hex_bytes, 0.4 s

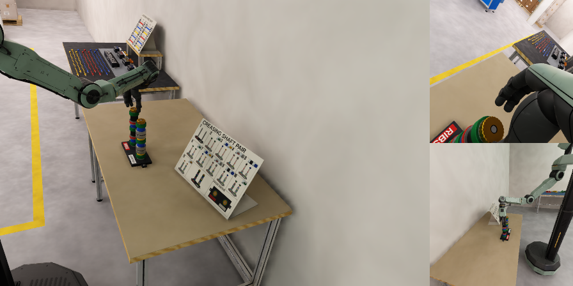R -336 706 1476, 1 100 1, -67 0 74, 60, tips 13 12 148, 30 92 150, 8 92 149, -13 48 80. Base. Camera 947, 7 51 86, 99 -13 0

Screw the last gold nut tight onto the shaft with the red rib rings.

80D73E7FF7ED8037EB89F804850801800800800800800800800800800800800800
